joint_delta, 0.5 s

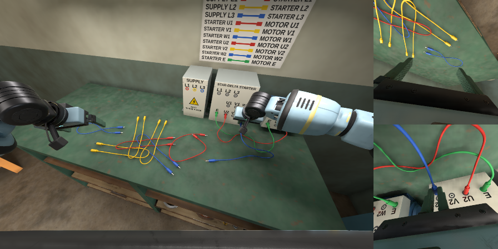R joints 108 44 -98 92 57 -68 73, 634 -282 897, 47 -13 -87, 28 96 1, 10. L joints 78 71 -46 123 60 -88 57, 498 380 1008, 49 10 -86, -21 98 0, 110. Torso joints 436. Base. Head 0 46. Camera 179 0 1348, 70 0 -72, 0 -100 0

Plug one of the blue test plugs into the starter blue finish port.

R499499500496499503498490 B500500500
